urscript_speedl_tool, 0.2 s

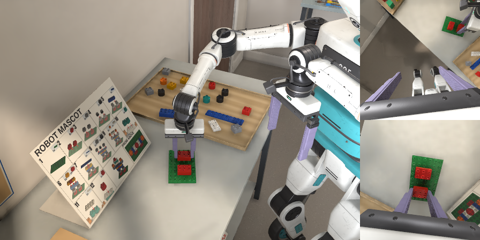R 12 967 1010, 0 99 17, -100 0 -1, 46. L 297 724 811, 0 100 0, -42 0 91, 128. Base. Camera 1001, 0 63 78, 100 0 0

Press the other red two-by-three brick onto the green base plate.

speedl(in_tool([0.004, 0.000, 0.020, 0.00, 0.00, 0.00]), a=5) # right
rq_move(182) # right
speedl(in_tool([0.000, 0.000, 0.000, 0.00, 0.00, 0.00]), a=5) # left
rq_move(0) # left
set_base([0.000, 0.000, 0.00])
